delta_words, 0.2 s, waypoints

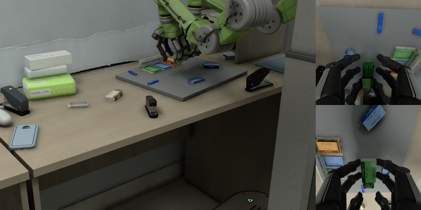R 137 515 1762, -5 100 -6, 74 0 -67, 32, tips 18 -23 146, 18 25 146, -18 24 146, -18 -23 146. L 65 510 1682, 17 97 18, -74 0 68, 38, tips 18 27 147, 18 -27 146, -18 -27 147, -18 27 146. Base. Camera 625, 0 39 92, 100 -1 0

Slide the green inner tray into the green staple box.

R up 1 close 14t500507498i500488497m500487496r500512496 L left 3 down 1 near 4 tipaway 1 tipright 1 close 1i500500500m500500500r500499500 B500500500
